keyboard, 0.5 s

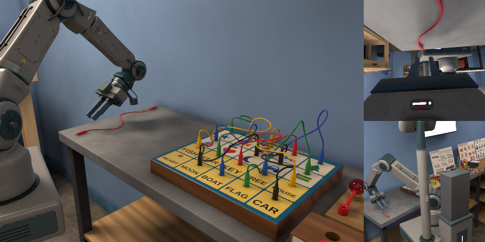R -302 341 999, -58 58 -57, 71 1 -71, 24. Base. Camera 1222, 0 34 94, 100 0 0

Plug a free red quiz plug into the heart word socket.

> a8 f5 w2 k1 q1
